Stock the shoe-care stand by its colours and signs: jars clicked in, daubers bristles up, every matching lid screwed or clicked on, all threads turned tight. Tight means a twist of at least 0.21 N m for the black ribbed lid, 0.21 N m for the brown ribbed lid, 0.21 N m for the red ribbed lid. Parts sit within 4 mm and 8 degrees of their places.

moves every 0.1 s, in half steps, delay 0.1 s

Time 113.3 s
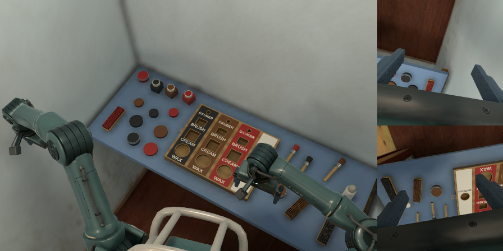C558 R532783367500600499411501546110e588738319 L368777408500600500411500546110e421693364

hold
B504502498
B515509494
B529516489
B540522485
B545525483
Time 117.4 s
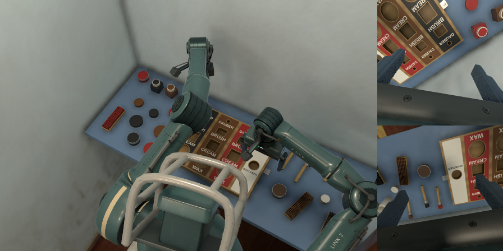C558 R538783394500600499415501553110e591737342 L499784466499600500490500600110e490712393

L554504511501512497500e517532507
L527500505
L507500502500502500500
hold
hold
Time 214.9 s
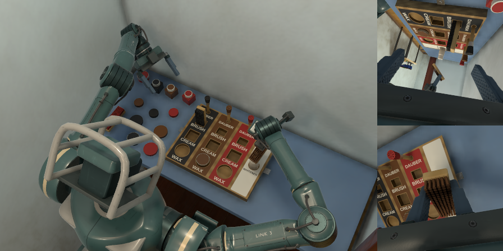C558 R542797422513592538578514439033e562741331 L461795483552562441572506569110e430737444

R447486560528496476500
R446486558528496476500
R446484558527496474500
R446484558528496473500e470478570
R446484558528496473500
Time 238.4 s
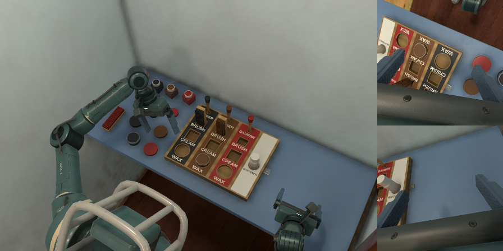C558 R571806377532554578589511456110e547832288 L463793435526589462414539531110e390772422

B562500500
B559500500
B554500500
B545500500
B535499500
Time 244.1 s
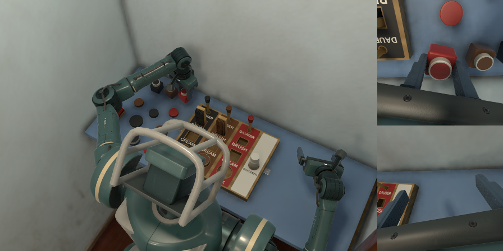C558 R588812416504555584597520483110e567831315 L475821490500600500430500571041e408775453

L489414439498498501500e475464497
L504422430498496501500e486456499
L528438422498494501500e502454503
R500500500e499500498 L551458418498490501500e523458507
Re498502501 L567480417498490501500e544472511
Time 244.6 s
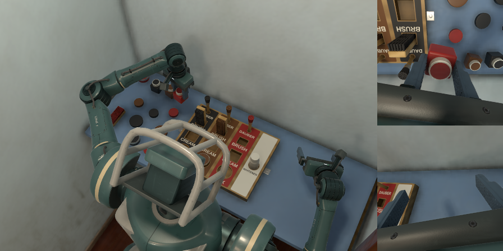C558 R588812415504555584597520483110e567831315 L475802474500600500428500569041e405766453

L576494421499490498500e554474512
L578500424499490498500e563480511
L580502423500490500500e573484509
L581504425500490500500
L581506425500490500500
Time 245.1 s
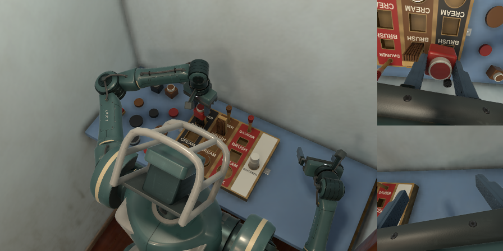C558 R588812416504555584597520483110e567831316 L497800450499600500421499561041e426759456

L577512427499490498500
L576524428499490498500
L565546437500490500500
L555570448500492500500
L537588465
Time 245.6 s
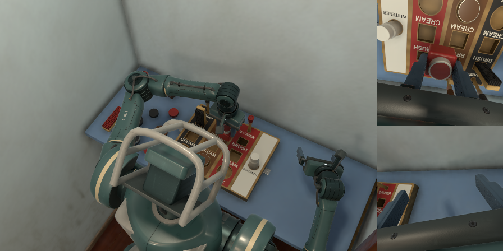C558 R588812415504555584597520483110e567831316 L517808431498600500415499553041e448764454

L519594481499498498500e516540495
L507580493e505534497
L503554498
L500528500500500500500
L498508501
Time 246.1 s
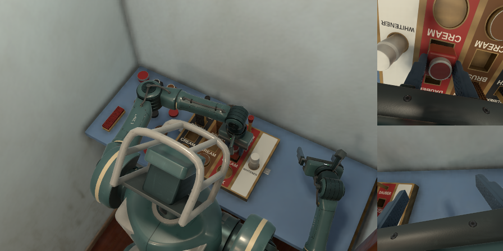C558 R588812416504555584597520483110e567831316 L521828427499600499414500551041e451772452

hold
hold
L500508500
L500518500
L500524500
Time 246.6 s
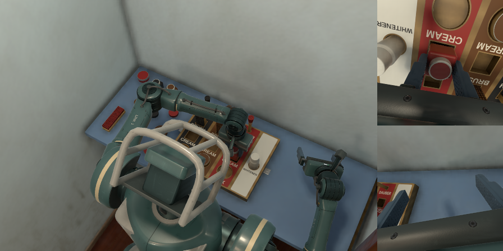C558 R588812416504555584597520483110e567831315 L521830427499600499414500551041e450773452

L500524500
L500520500
L500514500
hold
L500502500
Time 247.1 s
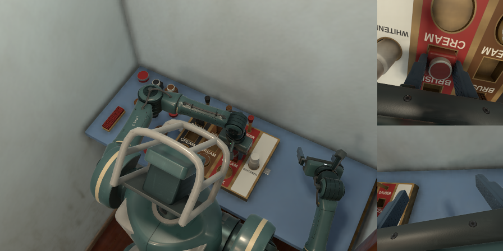C558 R588812415504555584597520483110e567831316 L521835427499600499414500551041e450776452

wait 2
L500512500
L500524500
R500502500 L500532500
L500540500
L500542500
R502502503 L500538500
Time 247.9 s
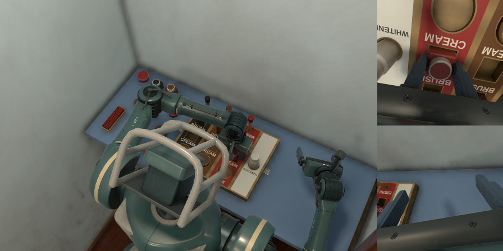C558 R588812415504554584597519483110e567831315 L521835427499600499414500551041e450776452

L500528500
L500516500
L500504500
L500496500
L500494500
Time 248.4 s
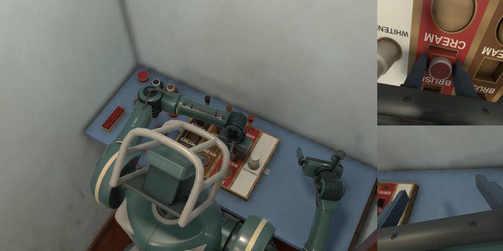C558 R588813415504555584597520483110e567831315 L521835427499600499414500551041e450776452

hold
hold
hold
L500494500500500500515
hold
hold
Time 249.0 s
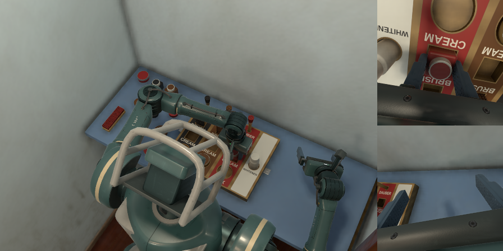C558 R588812415504555584597520483110e567831315 L521834427500600499414500551049e450776452

hold
hold
hold
hold
L500478500
L498452501e502468503
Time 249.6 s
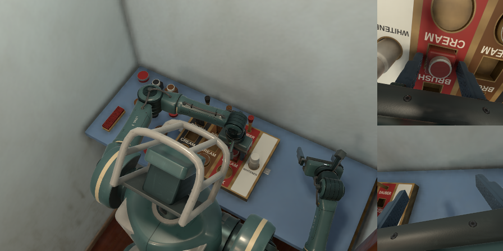C558 R588812416504555584597520483110e567831315 L521832427499600499414500551056e450775452

L489430509500498500500
L478418521500494500505
L460424538500490500500
L443440553500486500500
L433458562500482500500
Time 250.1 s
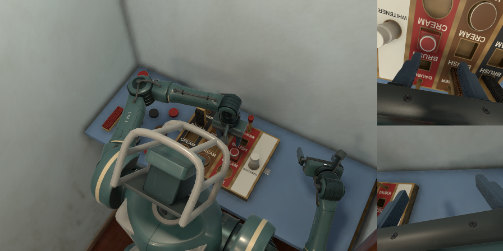C558 R588812415504555584597520483110e567831316 L512813435500600499411500545061e440765455

L430470566500482500500
L428478567498482501500
L427480568499480503500e422490498
L427480568501480502500e426486494
L427480568502482499500
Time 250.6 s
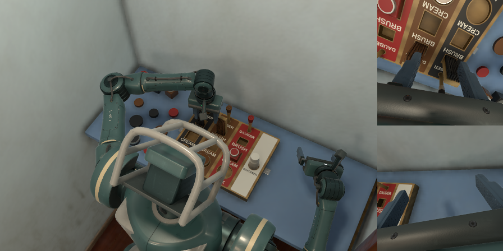C558 R588812415504554584597520483110e567831315 L493806454500600499404500528061e418762455

L427482568500482500500
L427480568500482500500
L427488568500480500500
L428498567501480502500
L434524564501482502500
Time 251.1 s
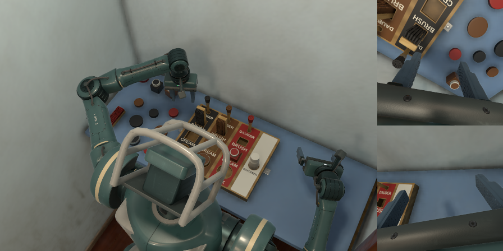C558 R588812415504555584597520483110e567831315 L472802473500600499401500510061e402762451

L442550554500486500500e463512485
L460576538500490500500
L479592520
L491600508
L498594504
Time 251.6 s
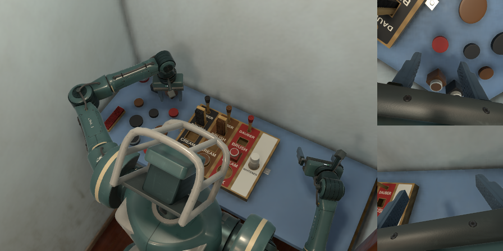C558 R588812415504555584597520483110e567831315 L463823482500600499400500502061e395769449

L500574500502498499500
L502550499
L502524499500500500500
hold
L500500500
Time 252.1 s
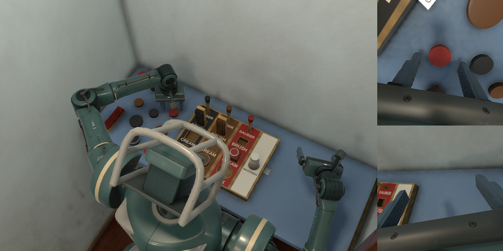C558 R588812415504555584597520483110e567831315 L463836482500600499400500502061e396773448

hold
L500502500
L500514500
L500528500
L500534500
L500528500e503504501
L500516500e500500500
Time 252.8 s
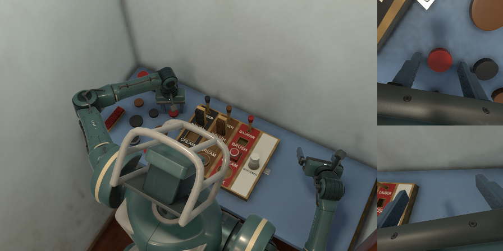C558 R588812416504555584597520483110e567831315 L463841482500600499400500502061e396775448

Le500500500
hold
L500500500500500500467
hold
hold
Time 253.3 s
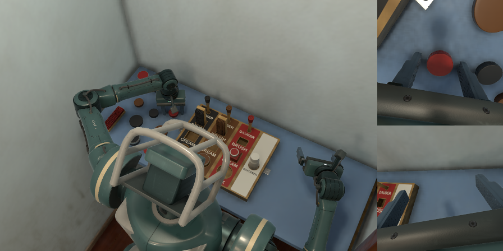C558 R588812415504555584597520483110e567831315 L463843482500600499400500502052e396775449

hold
hold
hold
hold
hold
L500478500
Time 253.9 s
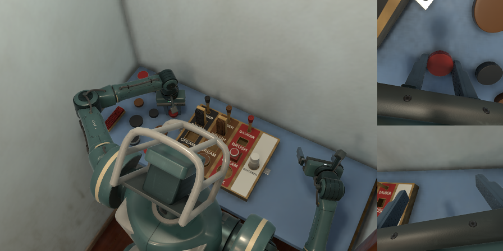C558 R588812415504555584597520483110e567831315 L463843482500600499400500502039e396775449

L500452500
L500424500
L502410499
L507402496500498500500e499464503
L513404487500494500500
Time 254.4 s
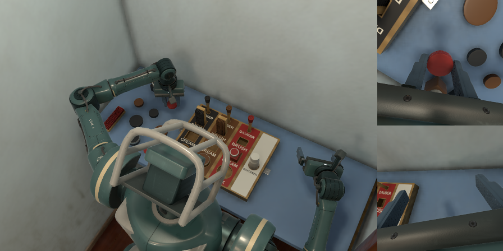C558 R588812416504555584597520483110e567831315 L464822481501600500400501501039e395768449

L528412473500488500500
L545428459498484501500
L560452445498478501500
L568472435500474500500
L573490432500472500500e554486516
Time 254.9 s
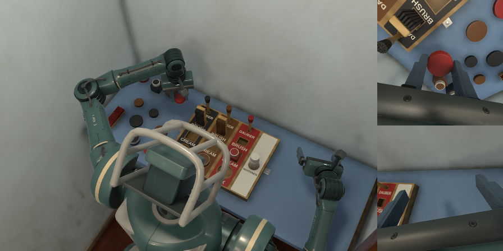C558 R588812415504555584597520483110e567831316 L477805469500600500401500484039e404763452

Re499498498 L575500431500472500500e559490516
L573502432500472500500
L572504430499470498500
L575506431499470498500
L575504431499472498500
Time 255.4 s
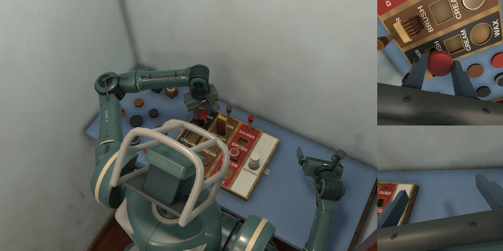C558 R588812416504555584597520483110e567831315 L497805449500600499410499457039e423762456

L573506432500472500500e580496500
L572512433500470500500e581492495
L570526434499472498500
L564544440499476498500
L548564456500482500500
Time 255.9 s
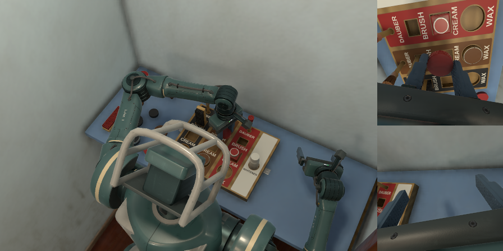C558 R588812415504555584597520483110e567831316 L516811431500600499423499436039e445762454

L532576469500486500500
L517568482499492498500
L507548493
L502524499
hold
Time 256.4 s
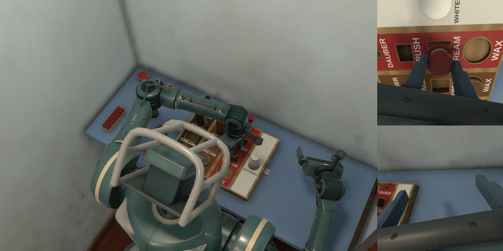C558 R588812416504555584597520483110e567831316 L521826426500600498428499431039e450771453

hold
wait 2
L499508503
L499518503
L500518500
L500512500
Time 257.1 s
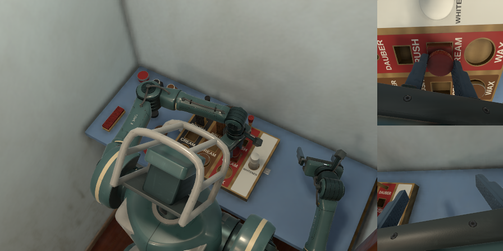C558 R588812415504555584597520483110e567831315 L521829427500600498428499431039e450772453

L500508500
hold
hold
L500502500500526500500
L500502500500556500500e498492501
L500504500500580500500
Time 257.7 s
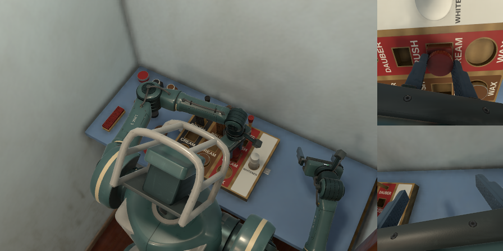C558 R588812415504555584597520483110e567831315 L521830427500600499423499436039e450772453

L500504500500596500500
L500504500500604500500
L500504500500606500500e498494501
L500504500500604500500
L500504500500606500500
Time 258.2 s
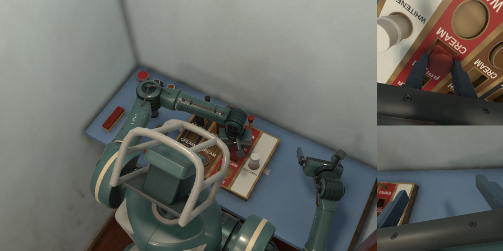C558 R588812415504555584597520483110e567831315 L521830427500600499402500519039e450771453

L500504500500606500500
L500504500500604500500e498494501
L500504500500604500500
L500504500500606500500
L500504500500606500500
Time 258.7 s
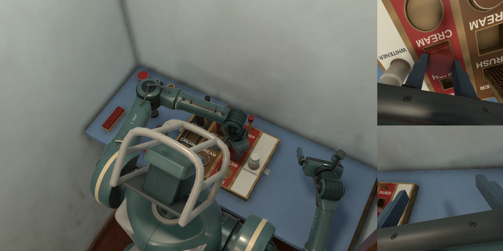C558 R588812415504555584597520483110e567831315 L521830427500600499472501596039e450769453

L500504500500606500500e498494501
L500504500500604500500
L500504500500604500500
L501504502500606500500
L501504502500606500500e500498500
